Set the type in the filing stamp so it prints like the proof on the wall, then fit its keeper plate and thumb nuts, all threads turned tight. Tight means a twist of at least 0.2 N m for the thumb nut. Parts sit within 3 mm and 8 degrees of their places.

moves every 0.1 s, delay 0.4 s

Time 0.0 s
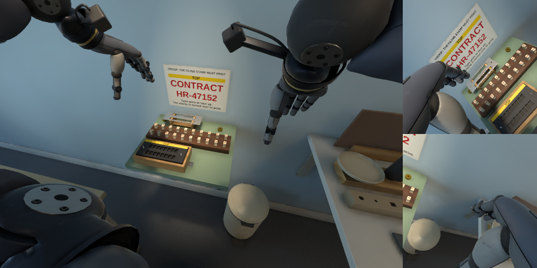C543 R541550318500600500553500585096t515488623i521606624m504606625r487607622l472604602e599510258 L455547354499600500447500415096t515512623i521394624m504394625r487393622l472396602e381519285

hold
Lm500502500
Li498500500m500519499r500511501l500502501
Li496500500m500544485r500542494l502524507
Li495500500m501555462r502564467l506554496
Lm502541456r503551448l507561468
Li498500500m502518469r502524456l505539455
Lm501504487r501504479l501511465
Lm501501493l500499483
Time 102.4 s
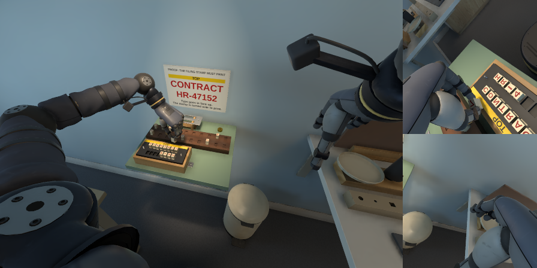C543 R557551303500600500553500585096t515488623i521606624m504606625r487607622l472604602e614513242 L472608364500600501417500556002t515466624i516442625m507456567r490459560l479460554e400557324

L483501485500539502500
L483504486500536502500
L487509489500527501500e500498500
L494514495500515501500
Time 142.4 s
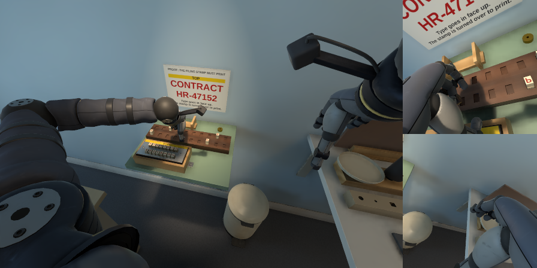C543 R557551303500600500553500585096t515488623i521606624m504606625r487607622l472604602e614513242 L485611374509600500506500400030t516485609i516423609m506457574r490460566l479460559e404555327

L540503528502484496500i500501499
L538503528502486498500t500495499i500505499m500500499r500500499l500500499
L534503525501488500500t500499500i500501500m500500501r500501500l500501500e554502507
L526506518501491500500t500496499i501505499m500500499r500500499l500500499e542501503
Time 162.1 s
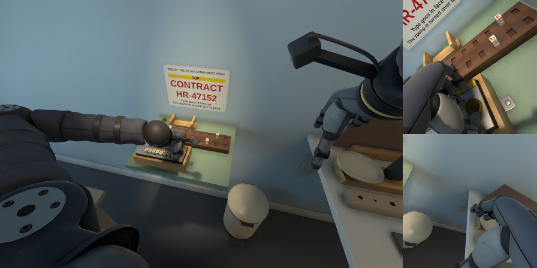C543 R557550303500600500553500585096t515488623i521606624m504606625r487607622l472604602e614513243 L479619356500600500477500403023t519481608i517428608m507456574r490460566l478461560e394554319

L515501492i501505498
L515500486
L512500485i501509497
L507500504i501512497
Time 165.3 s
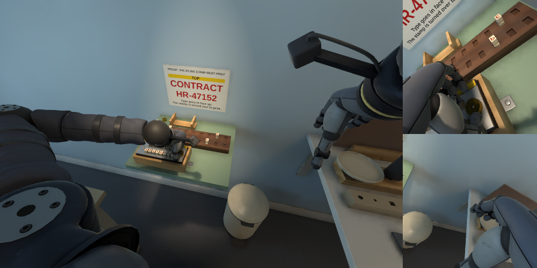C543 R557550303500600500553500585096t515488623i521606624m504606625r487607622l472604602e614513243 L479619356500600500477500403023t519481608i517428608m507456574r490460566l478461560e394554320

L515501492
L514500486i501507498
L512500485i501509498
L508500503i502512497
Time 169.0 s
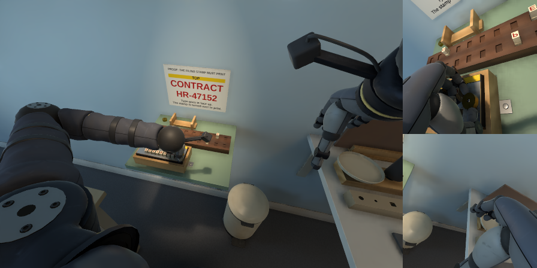C543 R557551303500600500553500585096t515488623i521606624m504606625r487607622l472604602e614513242 L480620352500600500516501401013t517473606i517434608m507456574r490460566l478461560e404558328

Lt501478488i500522486m500500497r500500497l500500498
Lt502477487i501523484m500500497r500500497l500500498
Lt503479489i503522486m500500497l500500498
L499501500500503500500t503477487i505523484m500500497r500499497l500499498
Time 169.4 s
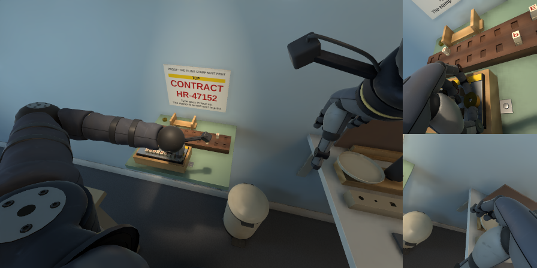C543 R557550303500600500553500585096t515488623i521606624m504606625r487607622l472604602e614513242 L480620352500600501516501401011t519472606i522436608m507456570r490460563l479460557e404558328

L499501500500512500500m500500497l500499498
L499500501500520500500r500499498l500499498
L499500501500522500500i505523485m500499498r500499498l500499498
L500500500500518500500t498480489i505521487
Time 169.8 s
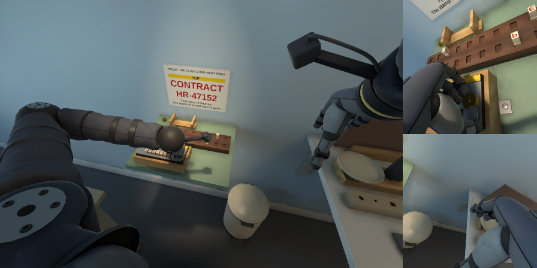C543 R557551303500600500553500585096t515488623i521606624m504606625r487607622l472604602e614513242 L480620352500600501515501401010t519471606i518436608m507456566r490460560l479460554e404558328

L500500500500510500500t497478488i505522485m500499499r500499499
Lr500498499
hold
hold
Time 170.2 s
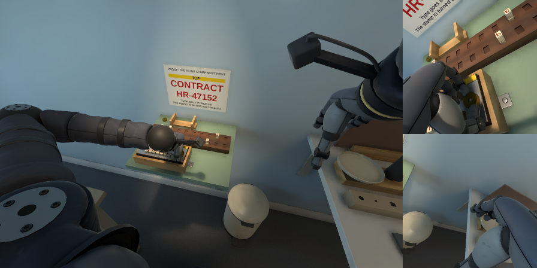C543 R557550303500600500553500585096t515488623i521606624m504606625r487607622l472604602e614513242 L480620352500600501488500401010t522471606i518436608m507456563r490459557l478459551e398556322

hold
L500500500500510500500
L500500501500519500500
L500500501500521499500
L500500501500518499500
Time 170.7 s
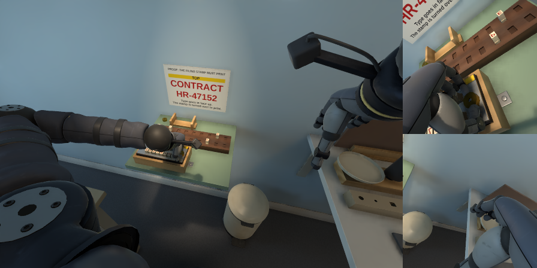C543 R557551303500600500553500585096t515488623i521606624m504606625r487607622l472604602e614513242 L480620352500600500482500402010t522471606i518436608m507455563r490457556l478458551e396555321

L500500500500511500500
hold
Lt496478487i505523484
hold
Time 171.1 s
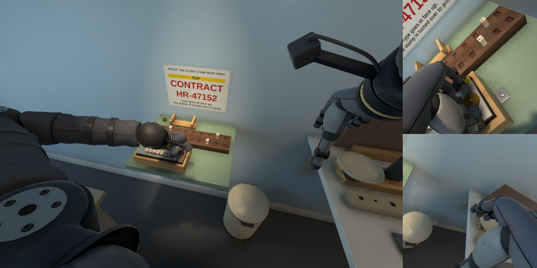C543 R557550303500600500553500585096t515488623i521606624m504606625r487607622l472604602e614513242 L480620353500600500458500409010t522470606i518436608m507455563r490457556l478458551e392553316

L500500500500502500500
L500500501500508500500
L500500501500514500500
L501500501500516500500
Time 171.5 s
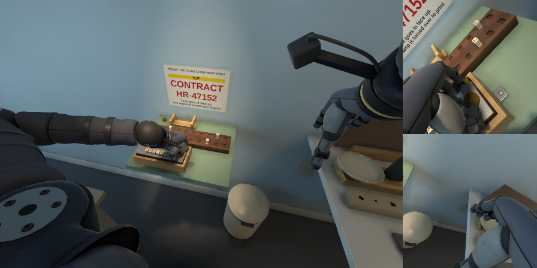C543 R557551303500600500553500585096t515488623i521606624m504606625r487607622l472604602e614513242 L480620353500600500453500412010t522471606i518436608m507455563r490457556l478458551e391552315

L501500501500514500500
L500500501500509499500
L500500500
hold
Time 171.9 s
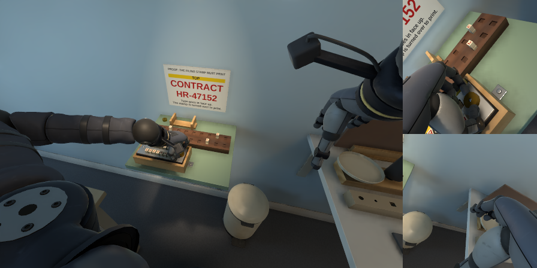C543 R557551303500600500553500585096t515488623i521606624m504606625r487607622l472604602e614513242 L480620353500600500441500419010t522470607i518436608m507455563r490457556l478458551e390552313

Lt495478487
Lt498484491i504519489
Lt498494497i501507497
Lt500501500i500499500
Lt500502500i500498500
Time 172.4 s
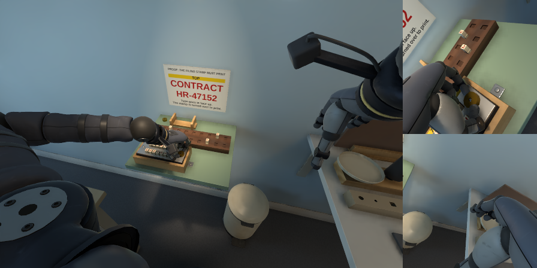C543 R557551303500600500553500585096t515488623i521606624m504606625r487607622l472604602e614513242 L480620353500600500433500426010t522470607i518436608m507455563r490457556l478458551e388551312

Lt500504500i500496500
Lt499505501i499496500
Lt497508500i499494500m500501505r500502504l500502504
Lt496505500m500501506l500501503
Lt495503499m500500506r500502507l501502506
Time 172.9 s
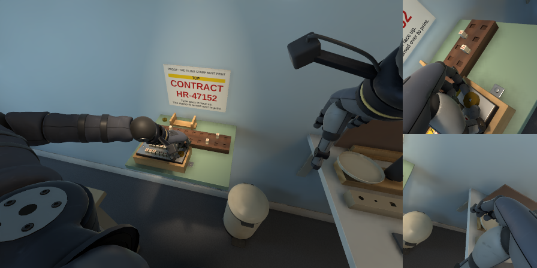C543 R557551303500600500553500585096t515488623i521606624m504606625r487607622l472604602e614513242 L480620353500600500433500426012t522472607i517434608m507455563r490457556l478458551e389551312

Lt495501499m500500506r500500504
Lm500500505r500500502l500500503
Lt496500500m500501504r500500502l500500502
hold
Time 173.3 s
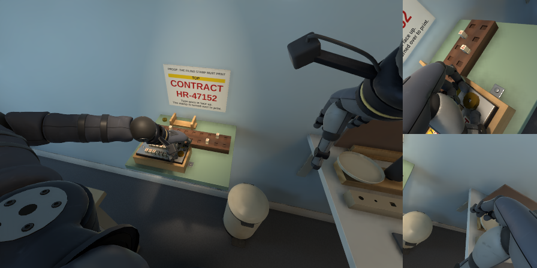C543 R557551303500600500553500585096t515488623i521606624m504606625r487607622l472604602e614513242 L480620353500600500432500426022t520479607i517428608m507456568r490459559l478460554e388551312

hold
L499500500500485501500t498499500r500500502l501500501
L499501499500470501500
L500500499500465500500
L501500499500464500500t501500500
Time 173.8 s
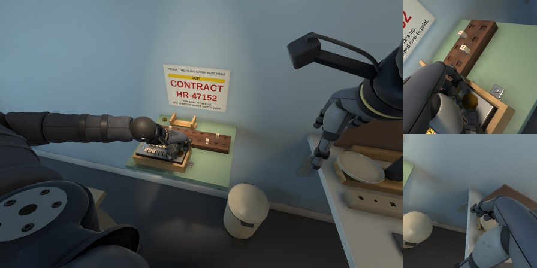C543 R557551303500600500553500585096t515488623i521606624m504606625r487607622l472604602e614513242 L480620353500600500433500426022t516479606i517428608m507457574r490459564l478461558e388551312

L501500499500464500500t502500500e524510525
L500500500500467501500
L500500500500480501500
hold
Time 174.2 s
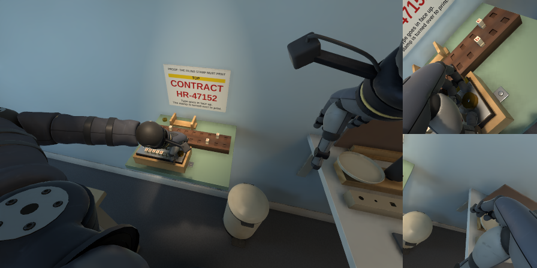C543 R557551303500600500553500585096t515488623i521606624m504606625r487607622l472604602e614513242 L480620352500600500463500407021t515478606i517428608m507457574r490459566l479461559e392553317

hold
Lt501496500i501505500
Lt501495500
Li501505500
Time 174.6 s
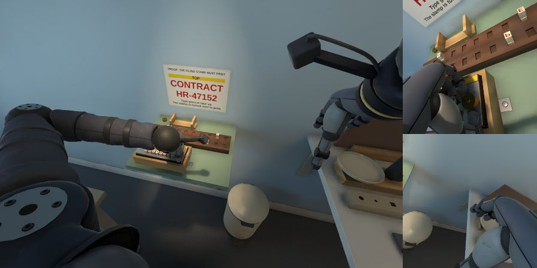C543 R557551303500600500553500585096t515488623i521606624m504606625r487607622l472604602e614513242 L480620352500600500507500400021t516478606i517428608m507457574r490459566l479461559e401557325

Li500505500
Lt500499500i500505500
Lt500498500i501505500
Lt500497500i500500499
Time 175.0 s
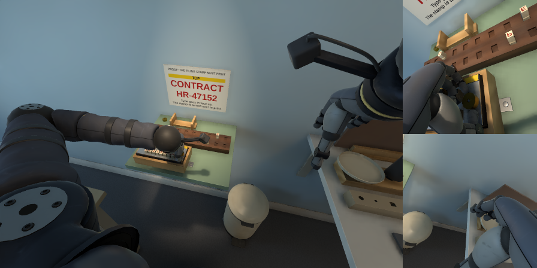C543 R557550303500600500553500585096t515488623i521606624m504606625r487607622l472604602e614513242 L480620352500600500508500400016t517475606i517432608m507457574r490459566l479461559e402557326

Lt500496498i501505497
Lt501487494i502514492m500500498r500500498l500500498
Lt503479489i505522487m500500497r499500497
Lt503477488i505524485m500500497l500500497
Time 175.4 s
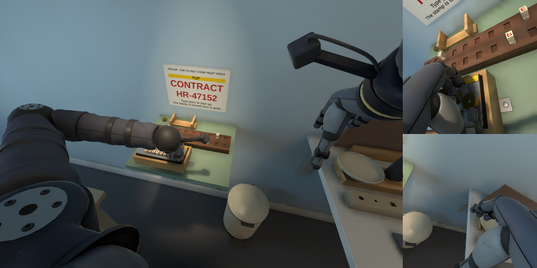C543 R557551303500600500553500585096t515488623i521606624m504606625r487607622l472604602e614513242 L480620352500600500508500400011t517473607i518437609m507457574r490459566l479461559e402557326

Lt503475487i506525484m500500497r500500497
Lt503475486m500500497r500500497l501499498
Lm500500497l501499498
Lm500500497r500500497l501499498
L500501499500501500500
